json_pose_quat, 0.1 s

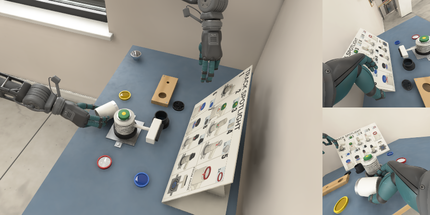R 406 -130 34, 30 77 -57, 93 -36 1, 52, tips 15 13 124, 24 80 125, 7 80 125, -10 41 58. L 673 128 199, -2 2 -100, -60 80 3, 71, tips 15 -4 125, 23 -90 126, 6 -90 126, -10 -40 66. Base. Camera 893 -536 788, -32 56 -76, 84 54 4
{"right": {"position": [0.406, -0.130, 0.034], "rotation": [0.258, -0.728, -0.503, -0.387], "gripper": 0.052, "thumb": [0.015, 0.013, 0.124], "index": [0.024, 0.080, 0.125], "middle": [0.007, 0.080, 0.125], "ring": [-0.010, 0.041, 0.058]}, "left": {"position": [0.673, 0.128, 0.199], "rotation": [0.007, 0.317, -0.948, -0.013], "gripper": 0.071, "thumb": [0.015, -0.004, 0.125], "index": [0.023, -0.090, 0.126], "middle": [0.006, -0.090, 0.126], "ring": [-0.010, -0.040, 0.066]}, "base": [0.000, 0.000, 0.000]}

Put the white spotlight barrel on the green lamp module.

{"right": {"position": [0.406, -0.130, 0.052], "gripper": 0.037, "thumb": [0.017, 0.039, 0.119], "index": [0.023, 0.066, 0.123], "middle": [0.006, 0.067, 0.122], "ring": [-0.010, 0.042, 0.056]}, "left": {"position": [0.678, 0.135, 0.202], "rotation": [0.007, 0.326, -0.945, -0.016], "thumb": [0.015, -0.005, 0.125], "index": [0.024, -0.090, 0.126], "middle": [0.007, -0.091, 0.126]}}
